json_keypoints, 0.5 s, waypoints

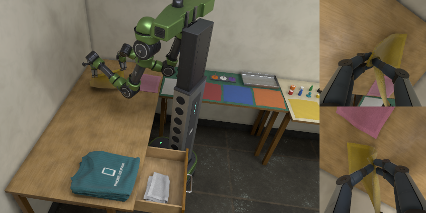R 515 -48 1002, 13 -7 -99, -87 47 -15, 0, tips 0 -6 142, 12 10 146, -12 12 146. L 613 153 1001, 13 -8 -99, 68 -72 15, 0, tips 0 6 142, 12 -7 145, -12 -5 144. Base. Camera -653 1281 2113, 39 -65 -65, -84 -55 5
{"right": {"points": [499.0, -40.0, 1120.5, 523.4, -53.2, 1003.3, 505.8, -43.8, 1000.3], "thumb": [0.0, -6.4, 141.6], "index": [11.5, 10.2, 145.6], "middle": [-11.5, 11.6, 145.9]}, "left": {"points": [597.6, 162.4, 1119.3, 620.1, 146.0, 1002.1, 606.5, 160.3, 999.2], "thumb": [0.0, 6.0, 141.5], "index": [11.5, -6.9, 145.3], "middle": [-11.5, -4.7, 144.2]}, "base": [0.0, 0.0, 0.000]}

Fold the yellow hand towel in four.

{"right": {"points": [455.4, 1.7, 1111.9, 482.2, -11.3, 995.2, 464.4, -2.9, 991.9], "thumb": [0.0, 8.5, 133.9], "index": [11.5, -5.5, 138.3], "middle": [-11.5, -5.1, 138.1]}, "left": {"points": [547.9, 208.4, 1110.8, 573.5, 194.3, 994.0, 557.7, 206.1, 990.8], "thumb": [0.0, -8.7, 134.1], "index": [11.5, 6.6, 137.8], "middle": [-11.5, 6.5, 138.5]}, "base": [0.0, 0.0, 0.001]}
